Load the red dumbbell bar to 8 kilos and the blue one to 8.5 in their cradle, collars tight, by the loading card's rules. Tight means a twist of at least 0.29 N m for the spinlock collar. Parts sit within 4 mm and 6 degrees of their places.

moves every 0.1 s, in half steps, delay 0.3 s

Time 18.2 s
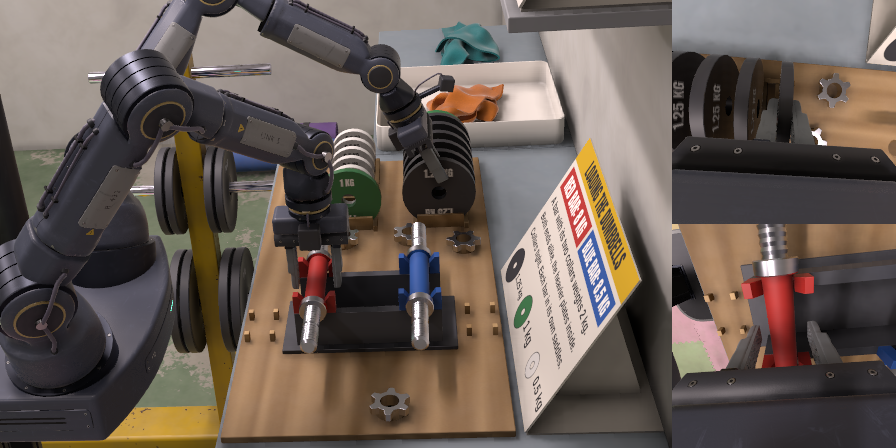C529 R479729613500600501600500495054e434627565 L534725691543590498495500400013e440634695

R440450405 L467458423
R437460399500502500500 L459490402
R439466394502508499500 L455514395
R442468390507516496515 L460516399
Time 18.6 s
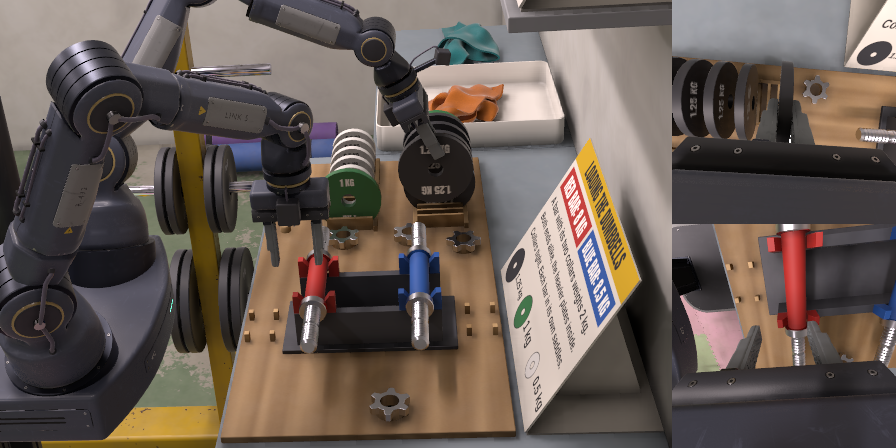C529 R473713604501600501600499495054e421620555 L533711686543590498495500400013e435629693

R451472390513528494500 L470522421
R456476388516540492500 L478532437
R466482390520550490500 L488538457
R471486392522556487500 L492534470
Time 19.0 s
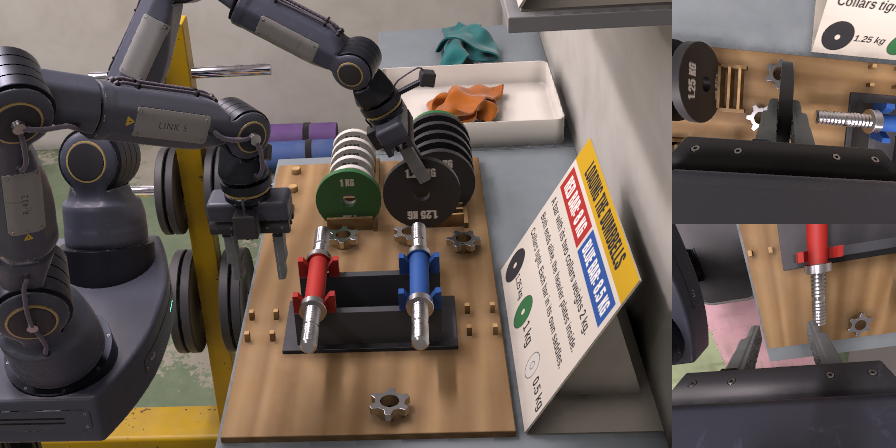C529 R460704581503600504599498487054e400616542 L524713664544590498495500400013e432624685

R479486394524560486500 L495520485
R481488398526562485500
R484490403524560486500
R485490410522554487500
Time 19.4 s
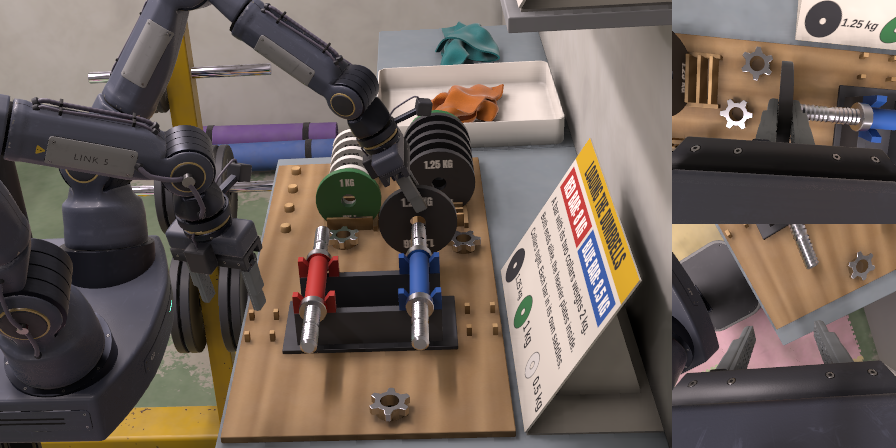C529 R454700561512598515590495458069e375616537 L523721657544590498495500400013e435625679

R487492424517544489500
R489496445512532492500
R493498472505516496500
hold
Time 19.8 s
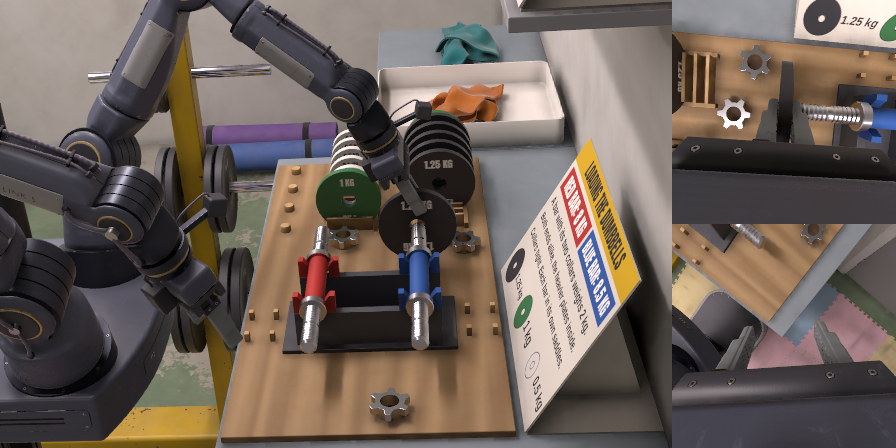C529 R451698541530592523564498424069e360618540 L522722656543590498495500400013e436625678

R500502500500500500500
hold
R498502501
hold
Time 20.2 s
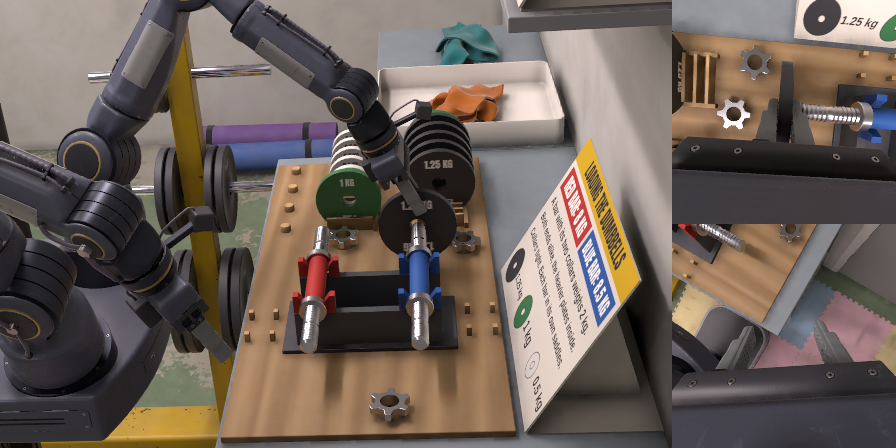C529 R450697533537590523552500415069e357618542 L522722656543590498495500400013e436625678

hold
R496502502 L496494502
R497502504
hold
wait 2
